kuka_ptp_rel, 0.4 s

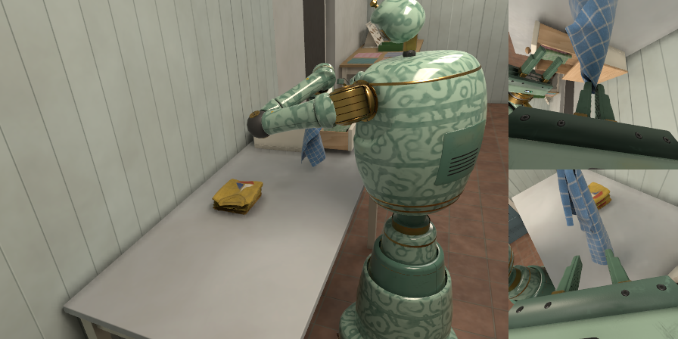R joints 62 37 -56 93 129 -79 -33, 487 -54 1013, -9 82 -57, 99 12 1, 40. L joints 75 34 -62 137 81 -118 -90, 460 74 1114, 71 -27 -65, 49 85 18, 8. Torso joints 344. Base. Camera -762 970 1558, 81 -40 -43, -48 -87 -9

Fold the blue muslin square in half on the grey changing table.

R: PTP_REL {A1 0.53, A2 -0.30, A3 0.08, A4 -0.90, A5 1.39, A6 -1.03, A7 -0.23}
L: PTP_REL {A1 -2.23, A2 1.98, A3 2.68, A4 1.09, A5 -3.00, A6 6.43, A7 -7.99}
L: GRIP(4.9)
